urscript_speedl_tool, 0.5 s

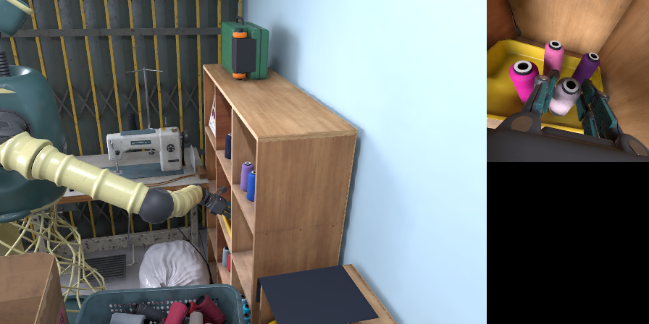R -6 1004 1581, 81 57 16, 20 1 -98, 43. Base. Camera 1108, 1 42 91, 100 -2 0

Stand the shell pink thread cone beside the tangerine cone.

speedl(in_tool([0.075, 0.001, -0.096, -0.01, 0.01, -0.01]), a=5)
rq_move(187)
set_base([0.000, 0.000, 0.000])
